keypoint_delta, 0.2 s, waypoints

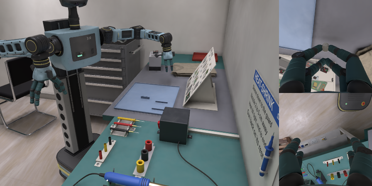R -395 382 819, 0 100 0, 60 0 80, 112, tips 19 -66 131, 19 66 131, -19 66 131, -19 -66 131. L 203 487 1455, 14 99 -1, 8 0 100, 9, tips 19 12 130, 19 -13 131, -19 -4 130, -19 5 130. Base. Camera 602, -1 42 91, 100 2 0

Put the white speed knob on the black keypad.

R500500500500500500500500500 L491480574497501492499501510t500472483i500543466m500538466r500462466 B500500500
